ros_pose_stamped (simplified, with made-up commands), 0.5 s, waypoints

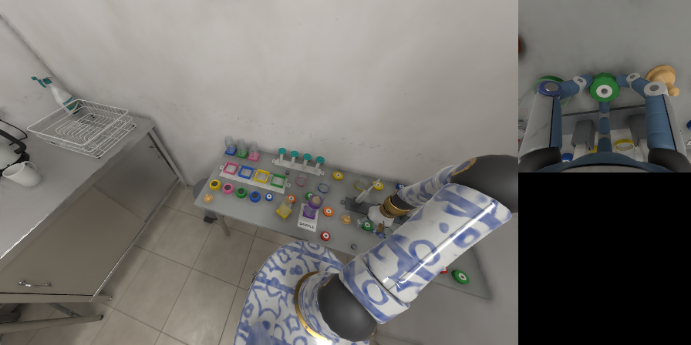R 425 -205 818, -1 1 -100, 64 77 0, 41, tips 0 -28 146, 24 14 146, -26 15 146. Base. Camera 10 174 1591, 56 19 -80, 32 -95 0
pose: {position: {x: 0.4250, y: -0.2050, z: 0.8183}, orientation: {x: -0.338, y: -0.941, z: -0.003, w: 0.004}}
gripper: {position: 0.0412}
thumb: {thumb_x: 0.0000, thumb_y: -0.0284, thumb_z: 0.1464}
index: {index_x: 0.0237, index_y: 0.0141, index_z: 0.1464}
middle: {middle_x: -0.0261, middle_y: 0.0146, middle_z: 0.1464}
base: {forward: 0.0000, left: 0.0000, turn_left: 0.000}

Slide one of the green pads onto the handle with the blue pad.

pose: {position: {x: 0.4263, y: -0.2049, z: 0.8874}, orientation: {x: -0.338, y: -0.941, z: -0.003, w: 0.004}}
gripper: {position: 0.0266}
thumb: {thumb_x: 0.0000, thumb_y: -0.0200, thumb_z: 0.1433}
index: {index_x: 0.0137, index_y: 0.0071, index_z: 0.1424}
middle: {middle_x: -0.0148, middle_y: 0.0084, middle_z: 0.1421}
base: {forward: 0.0000, left: -0.0001, turn_left: 0.000}
